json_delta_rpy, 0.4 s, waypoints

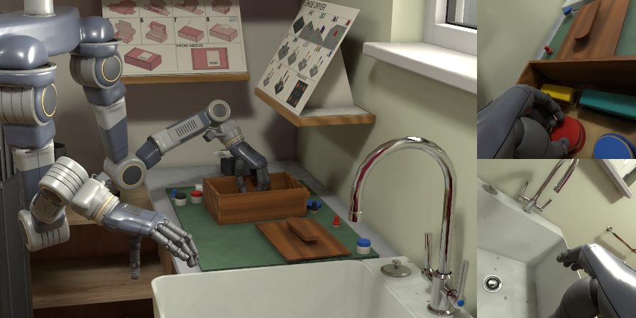R 384 -327 991, 34 -1 -94, 94 1 34, 96, tips 15 -12 123, 21 106 124, 4 106 125, -13 107 122, -28 104 102. L 438 422 896, 0 0 -100, -96 28 0, 23, tips 15 -28 124, 24 -67 125, 6 -66 125, -10 -40 65, -21 -40 58. Base. Camera 721 -1601 1557, -15 95 -27, 99 16 1

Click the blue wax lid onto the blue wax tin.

{"right": {"position": {"x": 0.4, "y": 0.3, "z": -0.2}}, "left": {"position": {"x": 12.8, "y": 6.2, "z": 9.2}, "rotation": {"roll": 0.8, "pitch": -2.9, "yaw": 0.0}, "grip": 0.41, "thumb": {"thumb_x": -0.1, "thumb_y": 12.0, "thumb_z": 0.0}, "index": {"index_x": 0.0, "index_y": -10.0, "index_z": 0.0}, "middle": {"middle_x": 0.0, "middle_y": -11.5, "middle_z": 0.0}, "ring": {"ring_x": 0.0, "ring_y": -0.2, "ring_z": 1.5}, "little": {"little_x": 0.3, "little_y": -0.1, "little_z": 0.9}}, "base": {"forward": 0.0, "left": 0.1, "turn_left": 0.0}}
